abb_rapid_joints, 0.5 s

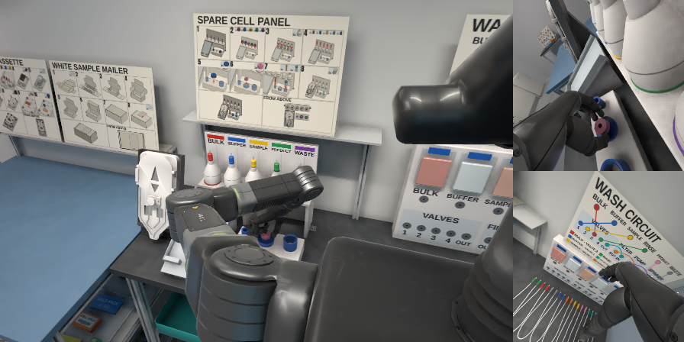R joints 110 44 -58 98 -100 110 -132, 449 -228 1345, 0 0 -100, 100 0 0, 96, tips 15 -12 123, 21 106 124, 4 106 125, -13 107 122, -28 104 102. L joints 63 42 -76 86 46 -113 137, 476 346 900, 0 0 -100, 14 -99 0, 31, tips 15 -24 124, 24 -70 125, 6 -70 125, -10 -40 66, -21 -39 59. Torso joints 363. Base. Camera -209 125 1567, 80 28 -53, 32 -95 -2
T_ROB_R: MoveAbsJ [109.7,44.5,-58.1,97.5,-100.4,110.4,-132.3], vmax, fine, tool0;
T_ROB_R: g_MoveTo 96.0;
T_ROB_R: Set_thumb [15.0,-11.9,123.1];
T_ROB_R: Set_index [21.1,105.6,124.2];
T_ROB_R: Set_middle [4.0,106.2,125.3];
T_ROB_R: Set_ring [-12.5,106.7,121.6];
T_ROB_R: Set_little [-28.2,104.3,102.2];
T_ROB_L: MoveAbsJ [63.4,42.2,-76.1,86.3,46.1,-112.6,136.9], vmax, fine, tool0;
T_ROB_L: g_MoveTo 31.5;
T_ROB_L: Set_thumb [14.7,-23.8,123.9];
T_ROB_L: Set_index [24.0,-70.3,125.0];
T_ROB_L: Set_middle [6.2,-70.3,124.9];
T_ROB_L: Set_ring [-10.0,-40.1,66.0];
T_ROB_L: Set_little [-21.1,-38.8,59.5];
Set_torso [362.6];
Set_base [0.0,0.0,0.0];

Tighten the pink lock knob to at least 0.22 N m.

T_ROB_R: MoveAbsJ [109.6,44.5,-58.2,97.5,-100.4,110.4,-132.3], vmax, fine, tool0;
T_ROB_L: MoveAbsJ [63.4,42.2,-76.2,86.2,46.1,-112.6,136.7], vmax, fine, tool0;
T_ROB_L: g_MoveTo 24.9;
T_ROB_L: Set_thumb [14.8,-23.3,123.9];
T_ROB_L: Set_index [24.0,-63.6,125.0];
T_ROB_L: Set_middle [6.2,-64.8,125.0];
T_ROB_L: Set_ring [-10.1,-40.3,66.1];
T_ROB_L: Set_little [-20.7,-38.8,60.0];
Set_base [0.1,0.2,0.0];
